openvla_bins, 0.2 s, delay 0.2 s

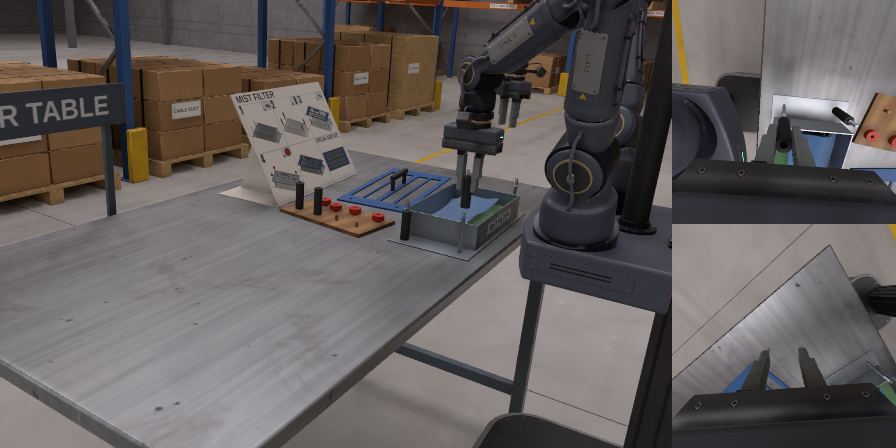R 497 -296 1833, -5 94 33, 39 32 -86, 38. L 268 -80 1290, -5 94 33, -85 -21 49, 19. Base. Camera 491, 5 -94 -33

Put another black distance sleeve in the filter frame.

128 128 128 128 128 128 88 129 128 128 128 128 128 21 128 128 128
